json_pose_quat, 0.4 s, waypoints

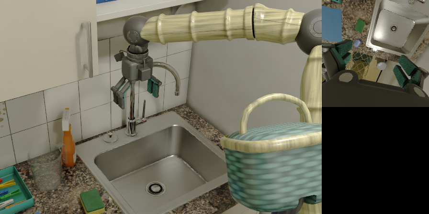R 719 -151 601, 0 0 -100, 0 -100 0, 112. Camera -195 451 1313, 66 -50 -56, -58 -81 5
{"arm": {"position": [0.719, -0.151, 0.601], "rotation": [0.000, 1.000, 0.000, 0.000], "gripper": 0.112}}

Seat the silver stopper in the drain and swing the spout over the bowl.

{"arm": {"position": [0.730, -0.161, 0.589], "rotation": [-0.002, 1.000, 0.000, 0.009], "gripper": 0.072}}
